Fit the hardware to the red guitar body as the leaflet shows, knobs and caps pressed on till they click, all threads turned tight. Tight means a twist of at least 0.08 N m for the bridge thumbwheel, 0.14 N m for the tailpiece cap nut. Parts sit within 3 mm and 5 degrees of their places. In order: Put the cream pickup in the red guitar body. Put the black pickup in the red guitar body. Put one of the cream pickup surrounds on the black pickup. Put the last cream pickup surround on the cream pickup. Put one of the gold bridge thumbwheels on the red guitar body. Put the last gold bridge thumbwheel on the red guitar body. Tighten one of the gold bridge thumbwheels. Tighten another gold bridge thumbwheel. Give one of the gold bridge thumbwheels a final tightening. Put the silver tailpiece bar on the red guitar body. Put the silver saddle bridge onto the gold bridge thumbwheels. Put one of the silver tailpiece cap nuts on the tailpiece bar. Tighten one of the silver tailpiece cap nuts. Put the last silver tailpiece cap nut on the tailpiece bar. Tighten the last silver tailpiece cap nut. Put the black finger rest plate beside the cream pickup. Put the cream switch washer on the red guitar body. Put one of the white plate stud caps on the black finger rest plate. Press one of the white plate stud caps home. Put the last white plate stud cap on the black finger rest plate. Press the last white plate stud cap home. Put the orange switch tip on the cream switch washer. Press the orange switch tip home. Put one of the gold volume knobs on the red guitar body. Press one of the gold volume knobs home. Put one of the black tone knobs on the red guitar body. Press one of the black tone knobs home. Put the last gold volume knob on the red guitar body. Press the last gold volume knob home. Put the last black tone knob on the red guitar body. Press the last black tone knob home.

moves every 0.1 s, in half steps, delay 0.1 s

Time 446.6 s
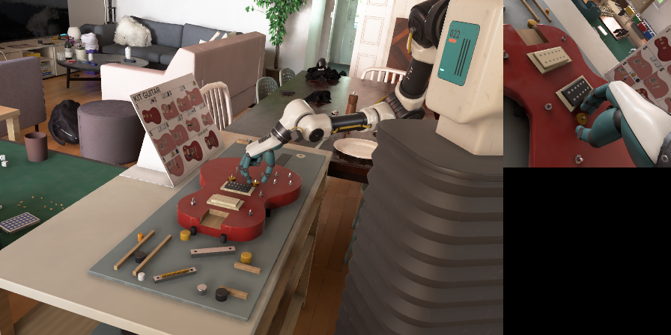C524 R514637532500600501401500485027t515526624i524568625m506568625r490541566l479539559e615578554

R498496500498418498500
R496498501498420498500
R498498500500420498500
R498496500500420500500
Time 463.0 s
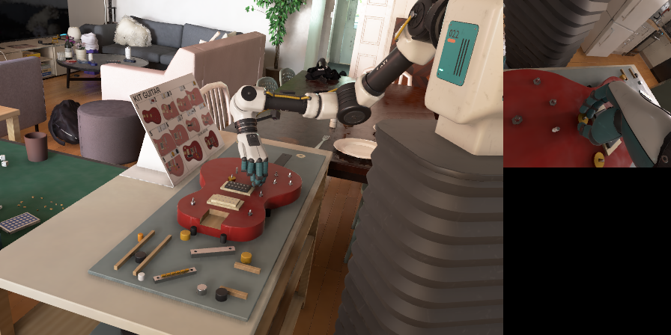C524 R513638532501600500532500405014t514532624i523562625m506560625r490540560l479540555e578579547

R504498499500612502500t503515495i499491497m500493497r500501498l500501498
R504500499500610502500r500501498l500501498
R504500497500600500500m499492497
R502500498500590500500t503507498i499494499m500494498r500501499l500501499
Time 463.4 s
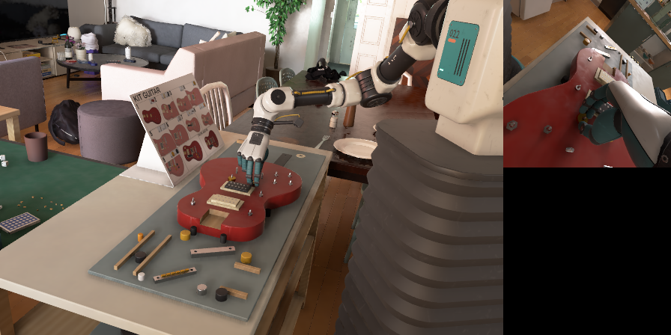C524 R514638532500600501461501408011t514535623i524561625m506560625r490541557l479541552e595569563

R502502498500584500500t501499501i499498500m500497499r499502500l500500501
R504502497500582502500t501500500r499501502
R504502497500580502500t501502500i499498499m500497499
R504504497500584502500t501503499i500496499m500495498l501500501
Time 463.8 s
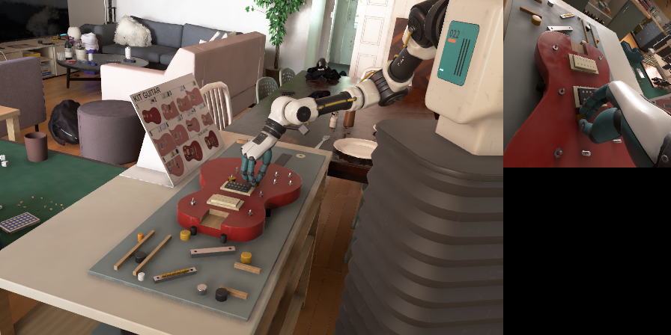C524 R514638532501600501417501444007t515538622i523560625m506559625r490542558l478541553e606568565

R504504497500590500500
R504504497500596500500t501505499
R501504496502604500500
R501504496502614500500t502507498i499495498m500493497r500500499l500500499
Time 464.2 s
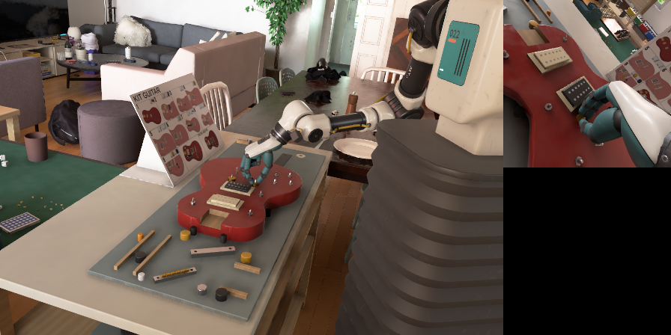C524 R514637532500600500400500501006t514538622i524559625m506559625r490542559l479541553e616580551

R501504496502620500500
R501504496502620498500t502509497i499495498r500501498
R501504496500620498500
R499504496500618498500t502510496i499496499m499492496r500501498l500501499
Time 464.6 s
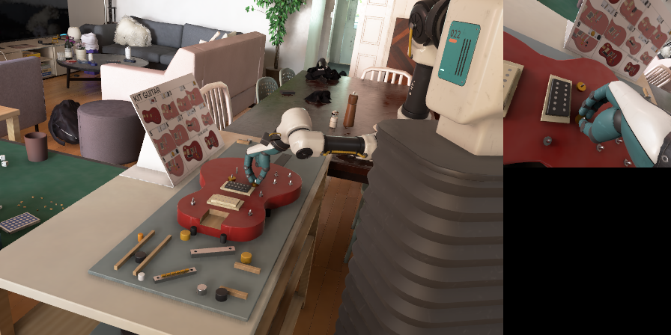C524 R514637532500600500431500573005t515538623i524557624m507560625r490542558l478541552e613595524

R499504494502618498500
R499504494502618498500
R499504494502602498500
R499504494500576498500
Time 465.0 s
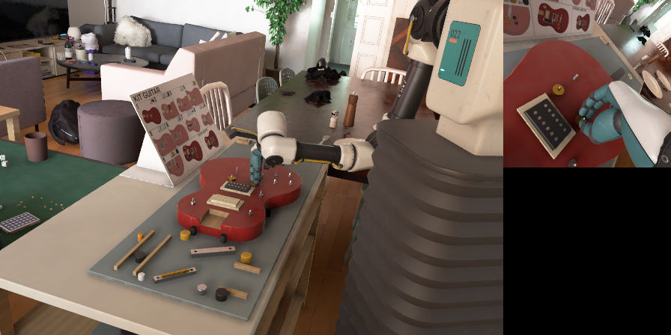C524 R514637532499600500503500600005t514538622i523556624m506559625r490543556l478542551e596598508

R499504496500542498500
R499504496498518498500
hold
hold
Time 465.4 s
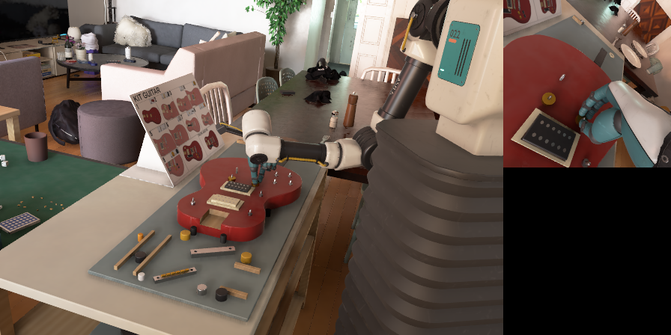C524 R514637532500600501529499596005t514538622i523556624m506559625r490543556l478542551e586597506

R499504494500494498500m500492497l500500499
R499502494500484498500t502507498i499499500m500495498r500500501l500499501
R499500494498458500500t501497500i500505501m500502499r500499502l500500503
R499496496498430500500t500489502i500510501m500508500r500497506l501498507
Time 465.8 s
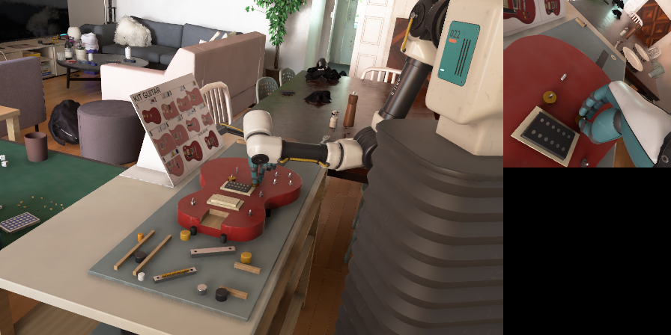C524 R514637532500600501522499597005t515538622i523557624m506559625r490543557l478541552e587597506

R501494496498402500500t500487502i501511501m501509500r500498507l501499504
R502494498500382500500t500490502i501509501r500499506
R502494500500372500500i500503501r500500504l500500502
R502494500500372500500t500499500
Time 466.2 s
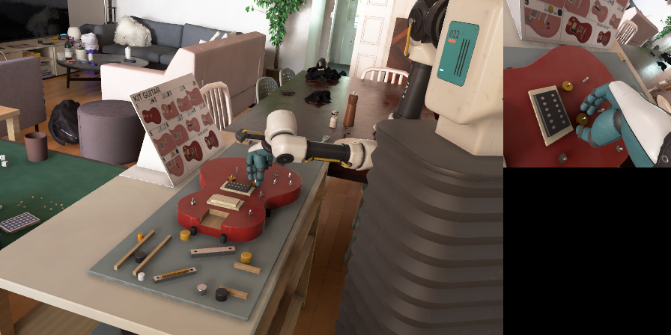C524 R514637531501600500456500590027t515526624i524568625m507568625r490540564l478540557e602598511

R502496500500372500500i500499500
R502496498500372502500l501500501
R499496496498378502500m500499500
R499496496498384500500l501499501
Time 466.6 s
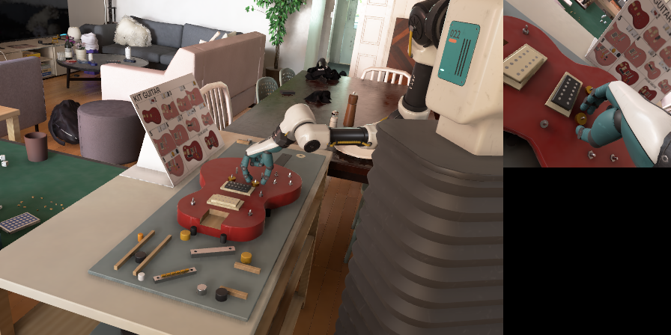C524 R514637532501600501403500526027t515526624i524568625m507568625r490540566l478540559e616590535

R497496496498396500500
R498496498498408500500
R498496498498414500500
R498496498498418500500
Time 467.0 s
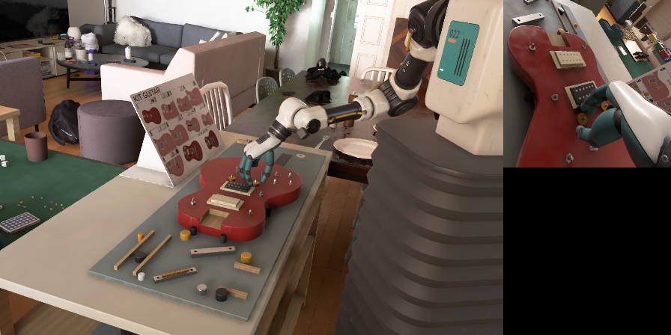C524 R514637532501600501409501459027t515526624i524568625m507568625r490540566l479539560e612573559

R498496500498420500500
R498496500500420498500
R498494498500416498500
R497494496498406500500
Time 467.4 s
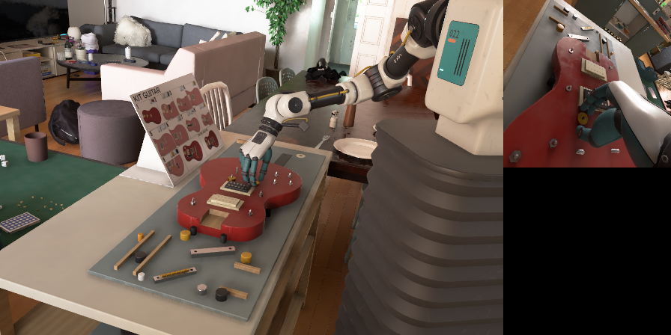C524 R514637532501600501443501418027t515526624i524568625m507568625r490540566l479539560e602565567

R497494496498400500500
R497498496498394498500
R497502496500388498500
R499504494500402498500
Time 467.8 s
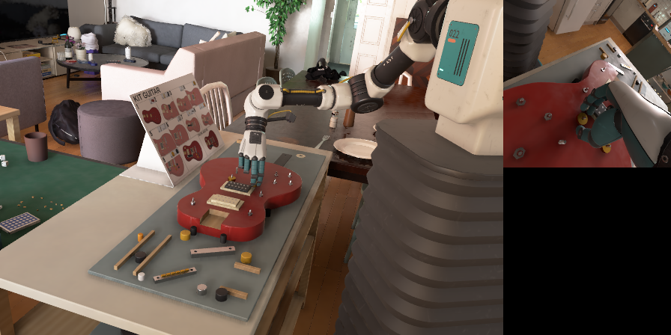C524 R514637532500600501508501400027t515526624i524568625m507568625r490540566l479539560e588573558

R499502494500424498500
R502500498500454498500
Rm500502501
R502498500502494498500
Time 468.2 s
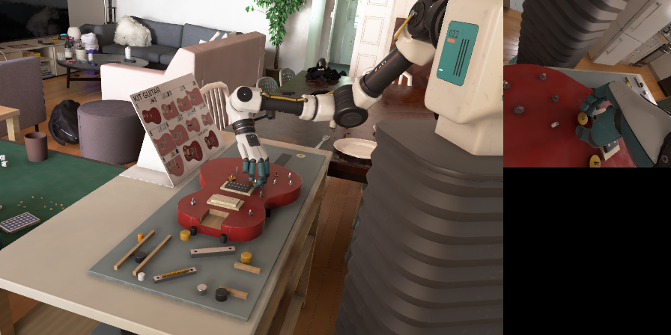C524 R513638532500600499551500414026t515526624i524568625m507566624r490540566l479539560e576580544

R502498498m499503501
Rm500501500
hold
Rt500505500i500495500m500496500
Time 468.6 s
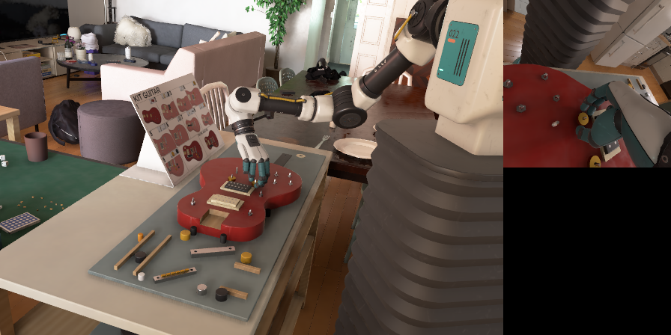C524 R514638532501600500552500415027t515526624i524568625m506568625r490540566l479539560e575580543

R502496498
Ri500495500m500496500
Rt500504500i500495500m500495500
Rt500499500i500495500
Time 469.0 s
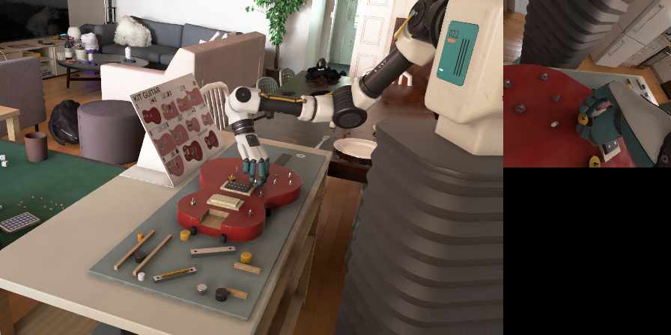C524 R514638532501600500552500415019t515529624i524563626m506563625r490540566l479539560e575580543

Ri500499500m500495500
Rt500503499i499497499m500499500
Rt501511497i499494498m500497498r500500498l500500499
Rt502516496i498491497m499494497r500500497l500500497
Rt501513497i499492498m500495498r500500497l501500497
R502498500500510500500m500495498r500500497l501501497
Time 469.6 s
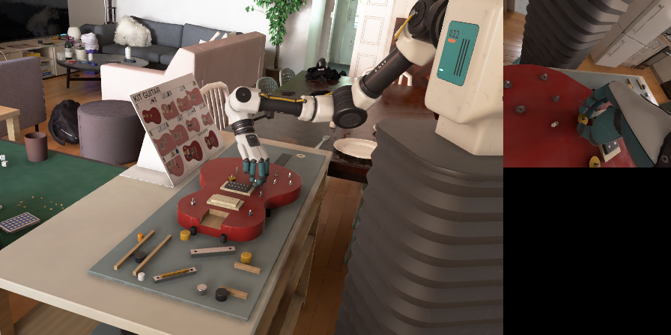C524 R514638532501600500552500415014t515531624i524561626m506560625r490540565l479539558e575580543

R502498500500528502500t502512496i499491497m500494497r500500497l501501497
R502498500500556502500t502512497r500500497
R502498500500586502500t503513496i498491497r500500497l500500498
R502500500500606500500t503515496m499493498r500501497l500500498
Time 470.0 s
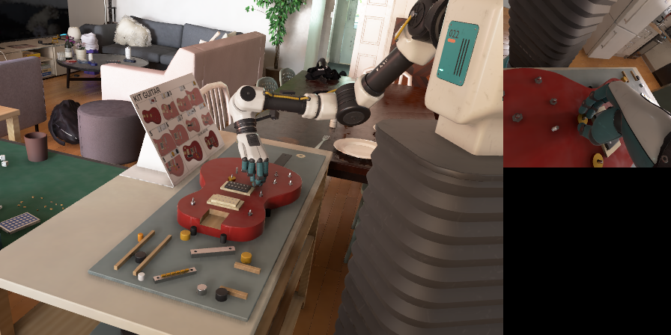C524 R514638532500600500536500407013t514532624i525560626m506560625r490540561l479540555e579579548

R502500500500610500500t503516495i498490496m499493497l500500498
R502500500500608500500r500501498l500501498
R504500499500598502500t504514496i498491497m500494497r500501498
R504500499500590502500t503507498i498494498m500497499r500501499
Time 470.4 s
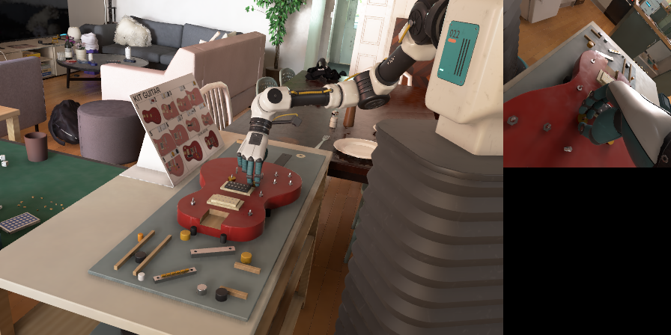C524 R514638532501600501466501406012t513533624i525560625m506559625r490541558l479540552e595569563

R504502497500584502500t502503499i498496499m500498499r500501501l500500501
R504504497500582500500t501501500i499497499r500500502l500500502
R504502497500582500500t501501500r500500503l501500503
R504504497500586500500
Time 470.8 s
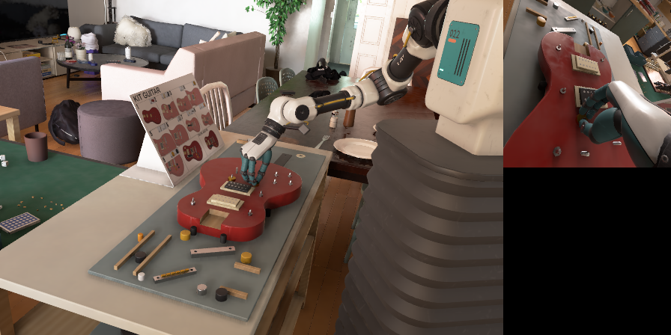C524 R514638532501600501420501440007t514537622i524559625m506559624r490542558l478541552e607568564

R504504497500592502500l500499502
R504504497502598502500
R501504496502608500500
R501504496502614500500
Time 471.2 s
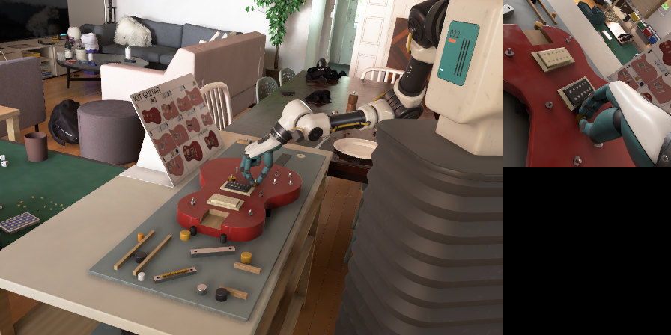C524 R514638532500600500400500496006t514538622i524558625m506560624r490542560l478540555e616581550

R501504496500618500500t502502499l501500499
R501504496500620500500t502504499i499496499m500497499l501501499
R501504496502620498500
R499504494502620498500t502506498i499495498m500496498r499500498l500501499
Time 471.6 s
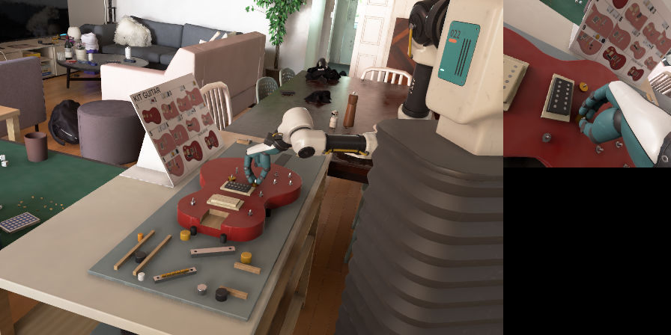C524 R514638532499600499426500568006t514538622i524558625m506560624r490542560l479540555e613595523

R499504494502620498500
R499504496500616498500t502508497i499495498m500495498r500501498l500500498
R499504496500594498500t503509497i499495499m500494498r500501498l500500498
R499504496500568498500t503511497i499495499
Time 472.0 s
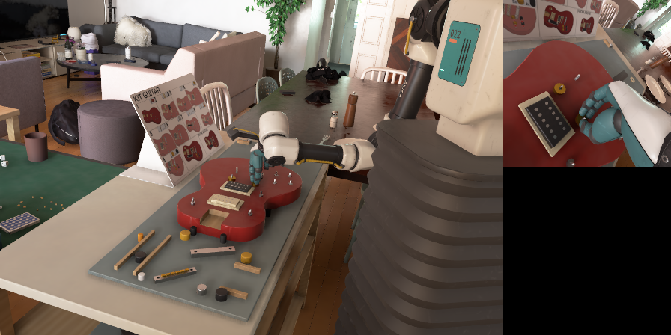C524 R514638532499600500498500600006t514538622i523557624m506560624r490542558l478541553e595598508

R499504494500538498500
R499504494500516498500
hold
hold
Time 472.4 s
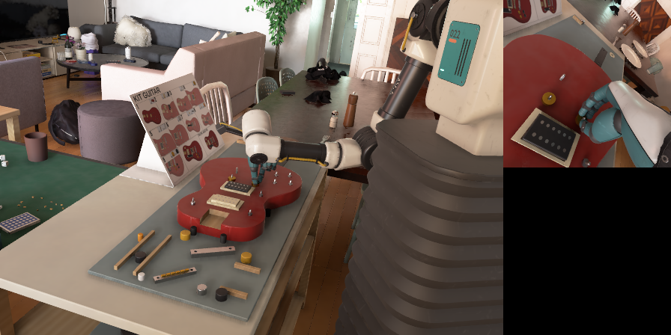C524 R514637532500600501529499596005t513538623i523556625m506560625r490542557l478541552e586597506

R499504496500494500500t503508497i499496499m500495498
R499504496500484500500t502500499i500502500m500500499r500499502l500500502
R499500496498458500500t502491501i501509500m500506500r500499504l501499505
R499496496498430498500t501488502i501511501m500508501r500498508l500499504
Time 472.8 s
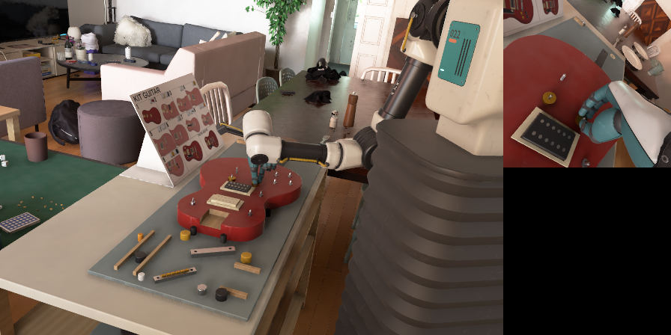C524 R514637532500600501525499597005t514538623i523557625m506560625r490542557l478541552e587597506

R501494496500402498500t501486502i501511501l501498504
R502492498500384500500t500492501i500505500r500499504l501499503
R504494499500374500500t500498500i500501500r500500502
R502494500500370502500t500501500l500500502
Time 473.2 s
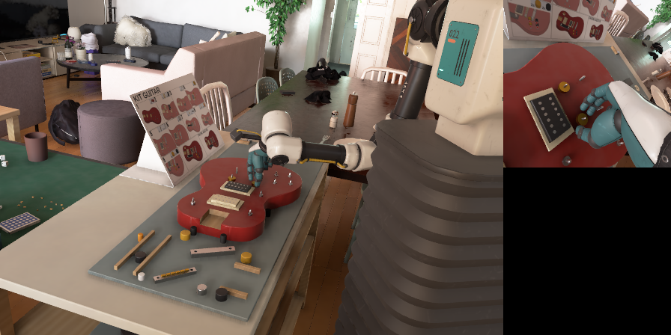C524 R514637531501600500467500594028t515525624i524569625m506567625r490540565l479539558e602598511

R502496498498372502500
R500496498498372500500
R499496496498378500500
R499496496498384500500
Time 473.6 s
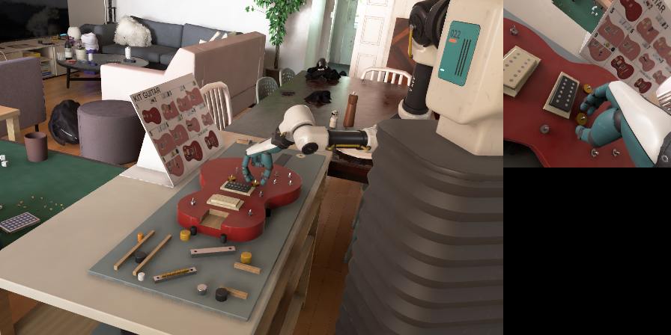C524 R514637532501600501407501536027t515526624i524568625m506568625r490540566l479539560e616590535

R499496496498396500500
R500496498498408500500
R498496498498414500500
R498496498498418500500
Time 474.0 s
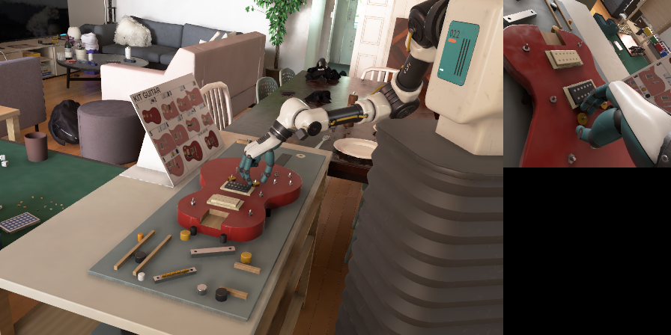C524 R514637532501600501406501465027t515526624i524568625m506568625r490540566l479539560e612573559

R496496499498420500500
R498496498498420498500
R498494498498416498500
R498494498498408498500
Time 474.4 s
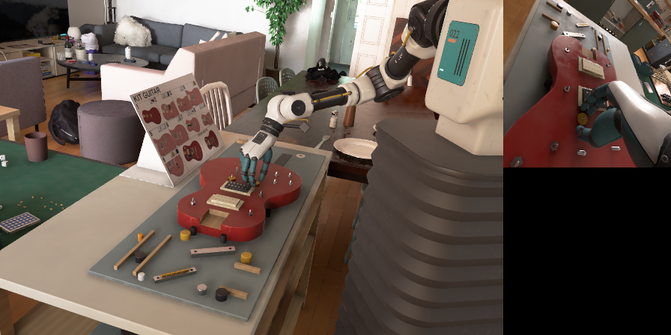C524 R514637532500600501438501422027t515526624i524568625m506568625r490540566l479539560e602565566

R497496496498400500500
R499498494498394498500
R499502496500388498500
R499502496500400498500
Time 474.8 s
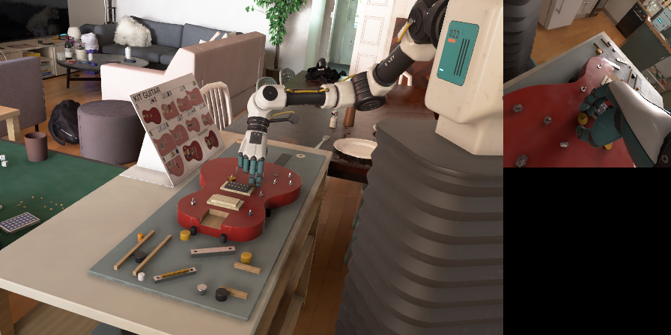C524 R514637532500600501499501400027t515526624i524568625m506568625r490540566l479539560e589573558

R499502494500424498500
R501500496500454498500
Rm501503501
R502498498
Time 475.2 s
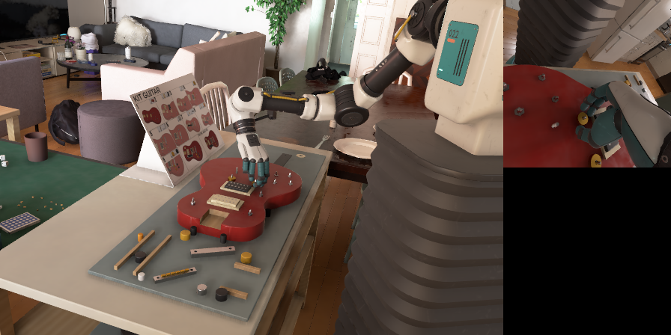C524 R513638532500600500550500413026t515526624i524568625m506565625r490540566l479539560e576580544

hold
Rm500501500
Rt500505500i500495500m500495500
hold
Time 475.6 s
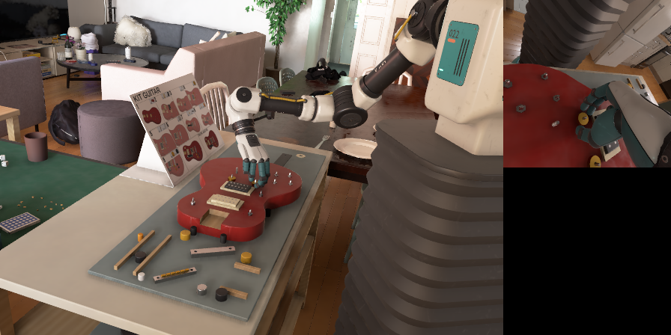C524 R514638532500600500552500415027t515526624i524568625m507568625r490540566l479539560e575580543

Ri500495500m500495500
Rt500501500i500495500m500494500
Rt500499500i500495500
Rt500501500i499499500m499499500
Rt500509498i499498499m499497498r500500498l500500499
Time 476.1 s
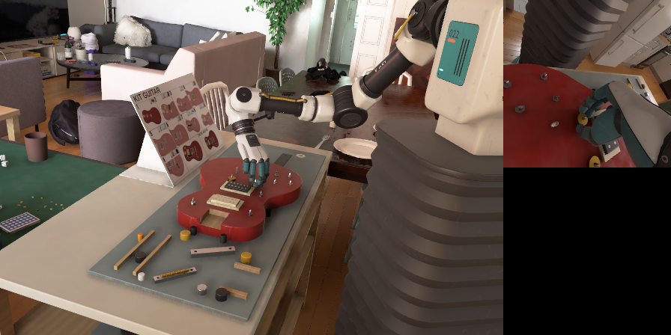C524 R514638531500600500552500415018t515528625i524561626m507561626r490540566l479539560e575580543

Rt501516496i499495498m499494497r500500497l501500497
R500496500500506500500t502518494i499492497m500492496r500500497
R502496498500522500500t502516495r500500497l501501497
R502498498502548500500t501516495i498491497m500490496r500500497l501501497
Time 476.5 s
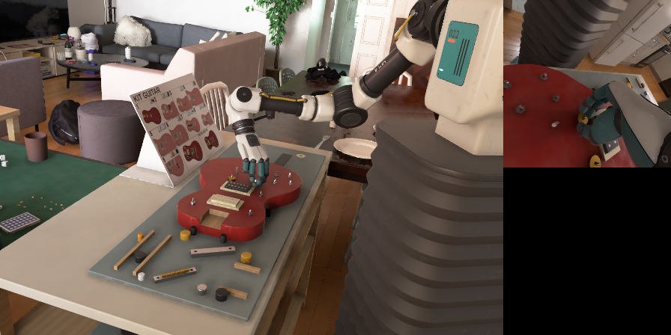C524 R513638532500600500549500413014t515532624i524561625m506561625r490540563l479539557e575580544

R502498500502580500500r500500497
R502500500500604500500t501511497i499494498m499493497r500500497l500500498
R502500500498612502500t501505499i499497499m500496498r500501498l500501498
R502502500500610502500
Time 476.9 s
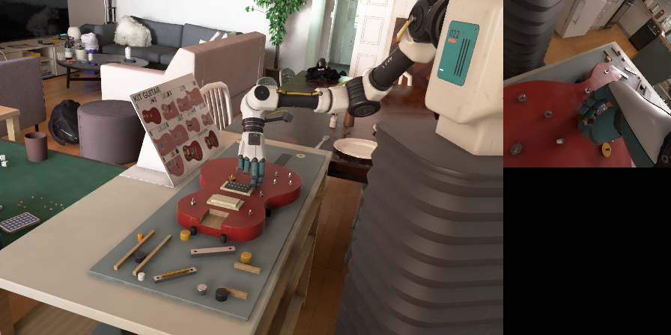C524 R514638532501600501496501400007t515537623i524559624m506560625r490540560l479540554e586575555

R504504499500598500500t501501500r500501500l500500501
R504504499500590500500t501502500i500498500m500496499l500500501
R504504499500584502500t502504499i500497499m499495498
R504504497500582502500t502505499
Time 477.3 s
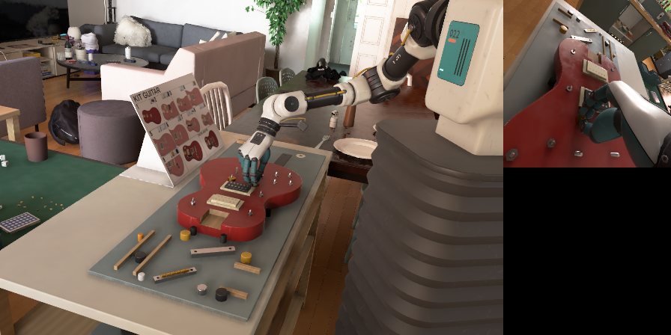C524 R514638532501600501436501423006t514538623i523558625m507560625r490541559l479540554e601567565

R504504497500582502500
R504504497500584500500t502507498i499496499m500494498r499501499l500500499
R504504497500590500500
R501504496502596500500t503508497i499496499m500493497r500501498l500501498
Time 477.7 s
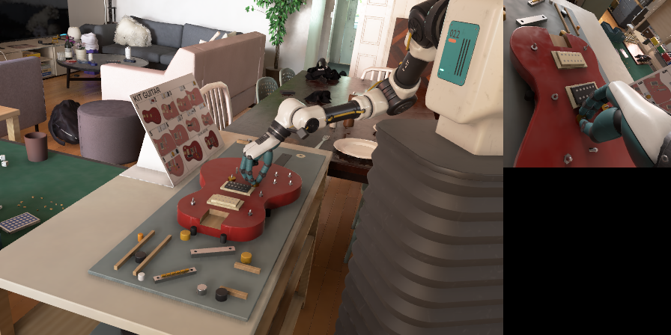C524 R514638532500600500405500469005t513538623i524557624m506560625r490542559l478541553e612572560

R501504496502606500500t503509497i499495499r500501498
R501504496502614500500
R501504496502618498500
R501504496502620498500
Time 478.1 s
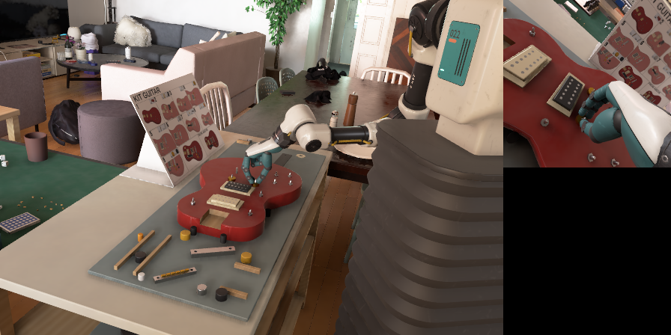C524 R514638532499600500408499540004t513538623i524556624m506559625r490543557l478542552e617589538

R501504496500620498500
R501504496500620498500
R501506496500618498500
R501504494502618498500
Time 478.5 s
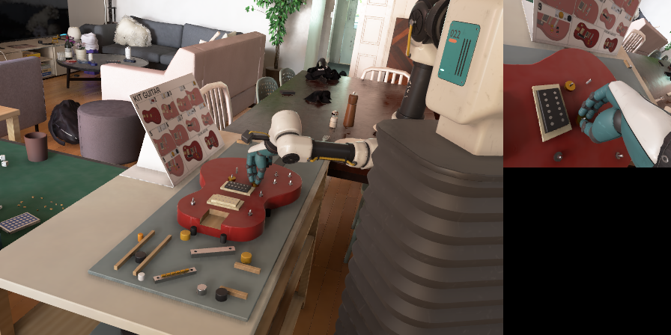C524 R514638532499600500465500594004t513538623i524556624m506559625r490543557l478542552e605598514

R501504494501600496500
R499504494499576496500
R499504496500544498500
R501504496500518498500
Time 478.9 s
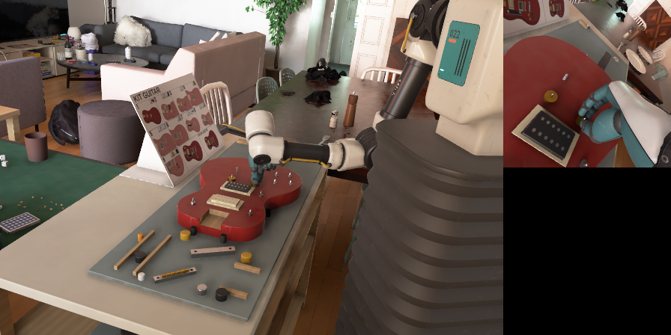C524 R514638532500600501526499597004t512539622i523556624m506559625r490543557l478542552e588597506

hold
hold
R501504494498494498500t504508497i499497499r500500499
R501504494498484498500t503501499i499502499m500498498r500499502l500500501
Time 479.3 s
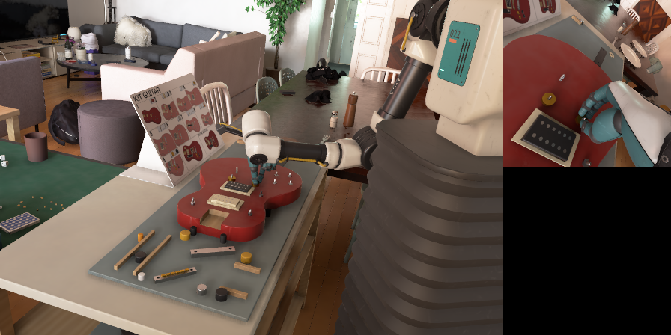C524 R514638532500600501529499596004t513539623i524556624m506559625r490543557l478542552e586597506

R501500494498458498500t503492501i500508500m500505499r500499504l501498505
R501496496500430498500t502487502i501511501m501508500r500498508l501498507
R502494498500402500500t501486503i501510502m501508501
R502492500500384500500i500505501r500499505l500499503
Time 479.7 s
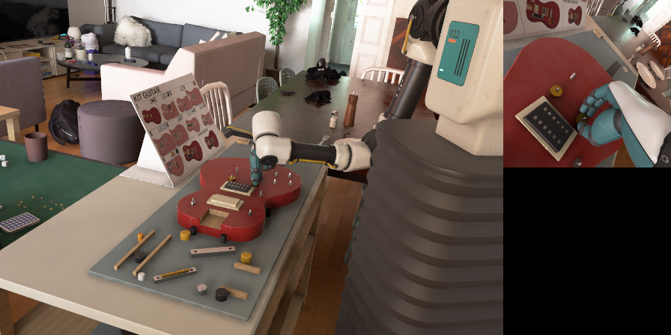C524 R514638531500600500496500600021t515530624i524565625m506565625r490541563l479539557e593598507

R504494499500374500500t500498500m500501500r500500502
R502494500500372500500l500500501
R502496498500372500500
R500496498500372500500
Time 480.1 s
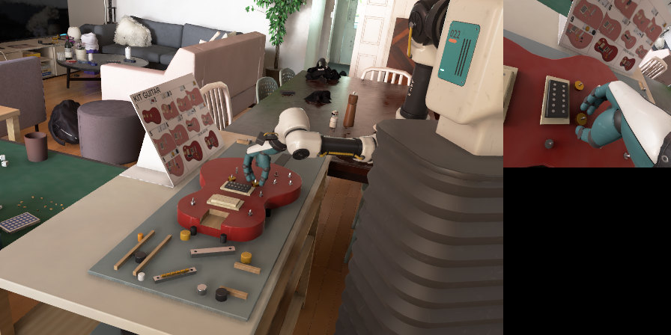C524 R514637532501600500423501564028t515526624i524568625m507568625r490540566l478539560e611596521

R500496498498378500500
R500496498498386500500
R499496496498396500500
R498496498498408500500
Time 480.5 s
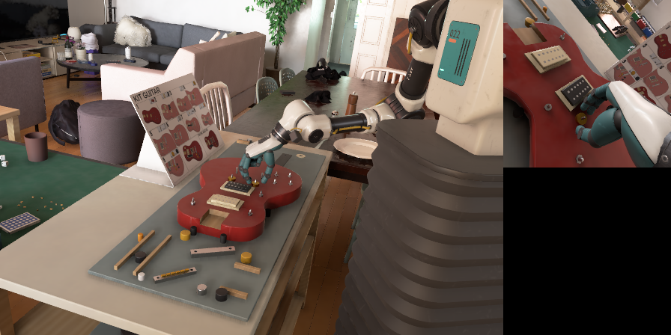C524 R514637532501600501401501488027t515526624i524568625m507568625r490540566l478539560e616581550

R498496498498414500500
R498496500498418500500
R498498500498420500500
R498498500500422498500
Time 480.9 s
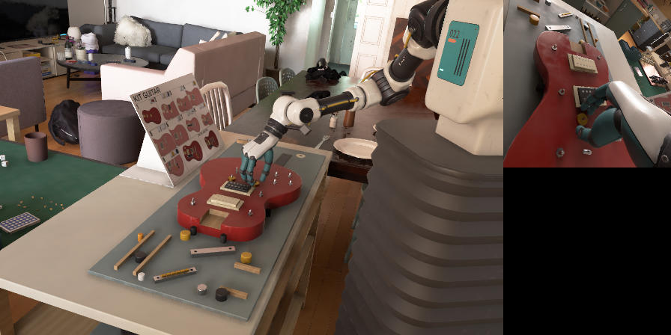C524 R514637532500600501424501435027t515526624i524568625m507568625r490540566l478539560e607567565

R498496498500416498500
R497494496498408498500
R497494496498400500500
R497498496498392498500
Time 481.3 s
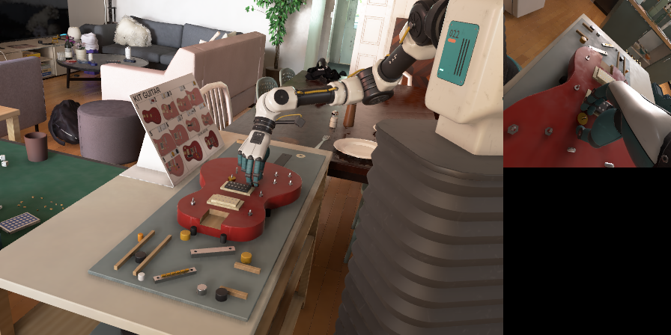C524 R514637532500600501472501404027t515526624i524568625m507568625r490540566l478539560e596568564

R499502496500388498500
R499502496500402498500
R499502496500422498500
R502500498500454498500m500501501
